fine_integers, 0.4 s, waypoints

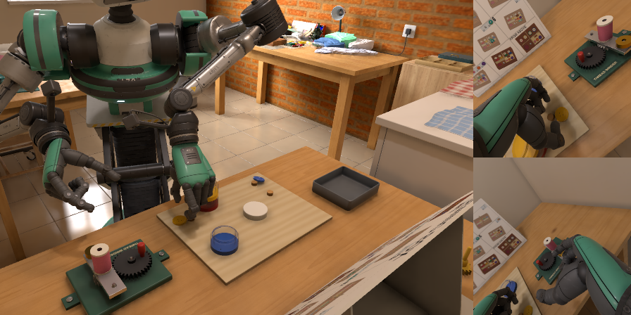R 608 -77 112, 43 80 -42, 83 -53 -16, 47, tips 15 5 124, 15 89 125, 6 44 74, -10 40 66, -22 39 60. L 602 72 34, 1 -12 -99, -98 -21 2, 24, tips 16 -20 106, 16 -74 107, 6 -44 74, -10 -40 66, -21 -39 59. Base. Camera 1195 -14 478, -84 28 -47, 30 95 4
60797,-7711,11228,-20006,-9619,-11441,4654,1540,457,12430,1471,8861,12534,597,4360,7427,-992,3995,6619,-2157,3918,5970,60215,7203,3410,23739,-19167,1199,2395,1636,-1982,10581,1642,-7389,10735,579,-4364,7433,-979,-3995,6589,-2120,-3927,5929,0,0,0

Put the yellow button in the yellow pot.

60813,-7705,11238,-20006,-9619,-11442,4652,1535,458,12430,1452,8919,12514,598,4339,7472,-976,4004,6659,-2049,3920,5975,60324,6471,123,23336,-19679,1264,2377,1639,-1975,10578,1627,-7401,10738,581,-4365,7467,-983,-3998,6567,-2055,-3929,5940,5,-8,-2
